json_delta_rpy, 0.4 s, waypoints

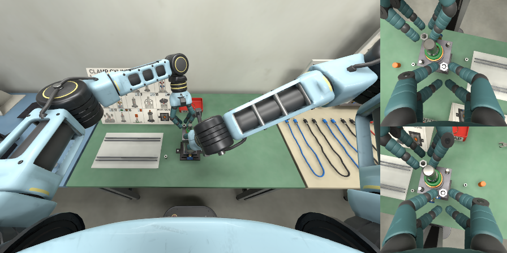R 372 -28 189, 45 9 -89, 20 -98 0, 18, tips 18 -18 131, 19 16 130, -19 11 129, -19 -11 129. L 454 27 187, -45 -9 -89, -20 98 0, 16, tips 19 16 130, 19 -17 131, -19 -10 129, -19 10 128. Base. Head 0 54. Camera 127 0 620, 58 0 -81, 0 -100 0

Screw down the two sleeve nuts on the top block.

{"right": {"position": {"x": 1.2, "y": -1.7, "z": 0.3}, "rotation": {"roll": 0.0, "pitch": 0.1, "yaw": 6.1}, "grip": 0.20, "thumb": {"thumb_x": 0.0, "thumb_y": -2.6, "thumb_z": 0.0}, "index": {"index_x": 0.0, "index_y": 3.8, "index_z": 0.0}, "middle": {"middle_x": 0.0, "middle_y": 7.9, "middle_z": 1.5}, "ring": {"ring_x": 0.0, "ring_y": -8.7, "ring_z": 1.5}}, "left": {"position": {"x": -0.2, "y": 2.5, "z": 0.3}, "rotation": {"roll": 0.0, "pitch": 0.0, "yaw": 5.5}, "grip": 0.19, "thumb": {"thumb_x": 0.0, "thumb_y": 2.4, "thumb_z": 1.0}, "index": {"index_x": 0.0, "index_y": -1.3, "index_z": 0.0}, "middle": {"middle_x": 0.0, "middle_y": -9.4, "middle_z": 2.6}, "ring": {"ring_x": 0.0, "ring_y": 7.1, "ring_z": 2.2}}, "base": {"forward": 0.1, "left": 0.0, "turn_left": 0.0}}
